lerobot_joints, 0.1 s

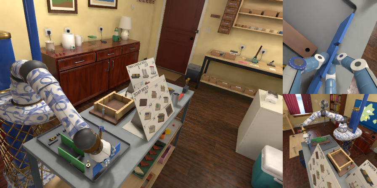R joints 20 64 17 60 19 66 -23, 650 13 905, -2 54 -84, 100 4 1, 0, tips 0 -10 146, 5 5 146, -5 5 144. Torso joints 583. Base. Camera 998 -430 1549, -40 79 -47, 85 51 13
{"j1.pos": 19.9, "j2.pos": 64.0, "j3.pos": 16.7, "j4.pos": 60.5, "j5.pos": 18.6, "j6.pos": 65.6, "j7.pos": -23.1, "grip.pos": 0, "thumb_x.pos": 0.0, "thumb_y.pos": -9.7, "thumb_z.pos": 146.1, "index_x.pos": 4.5, "index_y.pos": 5.0, "index_z.pos": 145.5, "middle_x.pos": -5.4, "middle_y.pos": 5.0, "middle_z.pos": 144.4, "t1.pos": 583.4, "forward.pos": 0.0, "left.pos": 0.0, "turn_left.pos": 0.0}

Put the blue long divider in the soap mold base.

{"j1.pos": 19.4, "j2.pos": 57.1, "j3.pos": 17.8, "j4.pos": 67.8, "j5.pos": 19.5, "j6.pos": 64.9, "j7.pos": -21.3, "grip.pos": 26, "thumb_x.pos": 0.0, "thumb_y.pos": 19.7, "thumb_z.pos": 125.2, "index_x.pos": -26.4, "index_y.pos": -15.6, "index_z.pos": 114.1, "middle_x.pos": 24.4, "middle_y.pos": -14.4, "middle_z.pos": 115.5, "t1.pos": 583.4, "forward.pos": 0.1, "left.pos": -0.1, "turn_left.pos": 0.0}
